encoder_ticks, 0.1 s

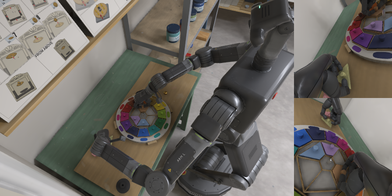R joints 57 -8 -82 71 38 -57 30, 420 225 36, 0 0 -100, 61 79 0, 2, tips 18 34 106, 19 57 108, 6 45 63, -10 42 56, -22 42 51. L joints 1 58 0 80 84 -58 -47, 414 501 19, 0 0 -100, -87 50 0, 14, tips 17 -27 106, 17 -68 108, 6 -44 74, -10 -40 66, -21 -39 59. Torso joints 387. Base. Camera -84 637 1051, 43 -39 -82, -73 -68 -6
2695,1962,1110,2859,2476,1404,2386,2,18,34,106,19,57,108,6,45,63,-10,42,56,-22,42,51,2064,2711,2049,2960,3008,1386,1514,14,17,-27,106,17,-68,108,6,-44,74,-10,-40,66,-21,-39,59,387,0,0,2048

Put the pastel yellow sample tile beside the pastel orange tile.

2695,1961,1110,2857,2477,1404,2385,0,18,37,105,19,54,107,6,45,63,-10,42,57,-22,42,50,2064,2711,2049,2960,3008,1386,1515,10,17,-32,106,17,-63,108,6,-44,74,-10,-40,65,-21,-39,59,387,0,0,2048
